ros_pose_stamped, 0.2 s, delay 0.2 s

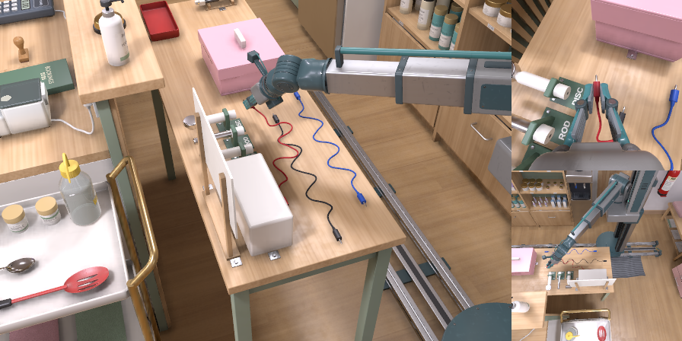R 641 611 63, 62 25 -74, 37 -93 0, 11. Camera -562 936 988, 70 -19 -69, -29 -96 -3
pose: {position: {x: 0.6413, y: 0.6115, z: 0.0625}, orientation: {x: -0.916, y: -0.178, z: -0.353, w: 0.068}}
gripper: {position: 0.0108}

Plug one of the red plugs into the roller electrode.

pose: {position: {x: 0.5978, y: 0.6001, z: 0.0634}, orientation: {x: -0.874, y: -0.328, z: -0.337, w: 0.125}}
gripper: {position: 0.0003}
